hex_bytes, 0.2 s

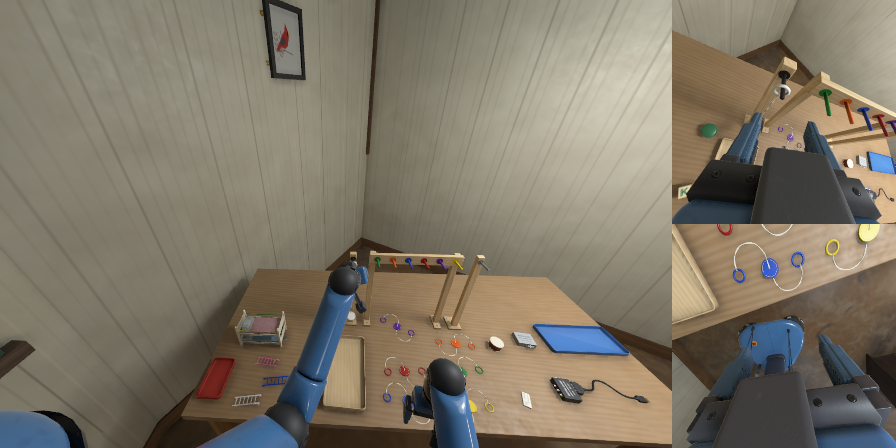R 246 772 266, 0 100 0, 98 0 -20, 94. L 69 543 594, 22 59 77, 95 -30 -5, 61. Camera 1753, 0 50 87, 100 0 0

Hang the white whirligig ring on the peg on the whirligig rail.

8018008008008008000008597D689D80080080074E
